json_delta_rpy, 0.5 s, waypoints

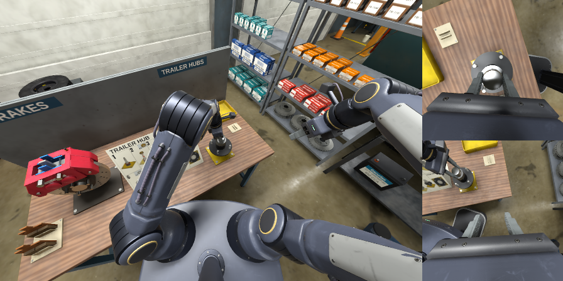R 350 -317 384, 33 14 -93, 38 -93 0, 54. L 499 -55 155, 2 -27 -96, -100 -6 0, 43. Base. Head 0 55. Camera 45 -2 778, 57 0 -82, 0 -100 0

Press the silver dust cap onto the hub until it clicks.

{"right": {"position": {"x": 0.1, "y": 0.0, "z": 0.1}, "rotation": {"roll": -0.1, "pitch": 0.0, "yaw": 0.0}}, "left": {"position": {"x": -0.7, "y": 0.2, "z": -12.8}, "rotation": {"roll": 0.3, "pitch": 0.0, "yaw": -0.3}, "grip": 0.30}, "base": {"forward": 0.0, "left": 0.0, "turn_left": 0.1}, "head": {"pan": -0.5, "tilt": -0.7}}
